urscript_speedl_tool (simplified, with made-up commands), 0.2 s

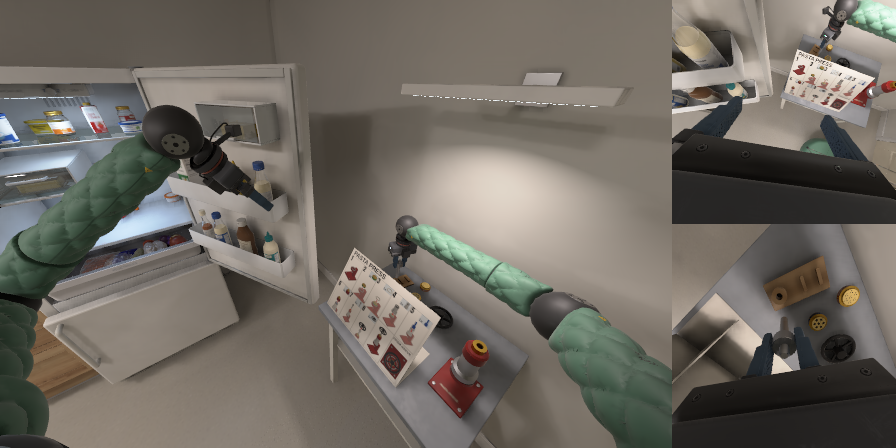R 286 702 750, 0 100 1, 98 -1 20, 29. L -204 248 513, 38 80 46, 70 8 -71, 110. Base. Camera 1685, 0 54 84, 100 0 0

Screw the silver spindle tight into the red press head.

right: speedl(in_tool([-0.151, 0.011, -0.098, 0.04, -0.01, -0.68]), a=5)
right: rq_move(252)
left: speedl(in_tool([0.001, 0.002, 0.000, 0.00, 0.00, 0.00]), a=5)
left: rq_move(0)
set_base([0.000, 0.000, 0.00])
